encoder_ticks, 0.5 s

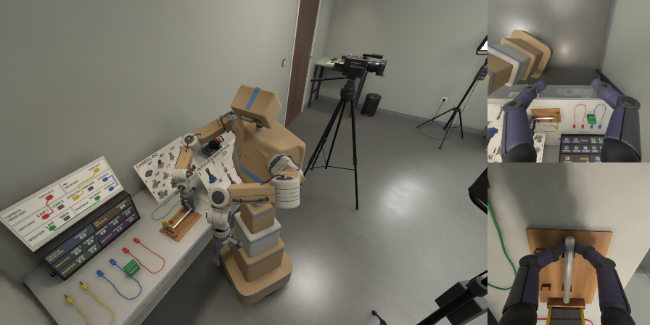R joints 76 6 -111 61 -63 -2 24, 420 -146 881, 0 0 -100, -55 83 0, 7, tips 0 -11 145, 0 13 146. L joints 135 43 -133 93 -80 31 -15, 399 397 1197, 0 0 -100, 83 55 0, 73, tips 0 45 146, 0 -45 147. Torso joints 648. Base. Camera 545 854 2033, -36 -69 -63, -89 46 0
2909,2115,781,2743,1330,2021,2322,7,0,-11,145,0,13,146,3590,2536,539,3108,1138,2397,1872,73,0,45,146,0,-45,147,648,0,0,2048

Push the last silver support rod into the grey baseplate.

2959,2163,811,2825,1287,2024,2338,0,0,20,124,0,-32,113,3590,2535,539,3109,1138,2397,1873,74,0,45,146,0,-45,147,648,0,0,2048
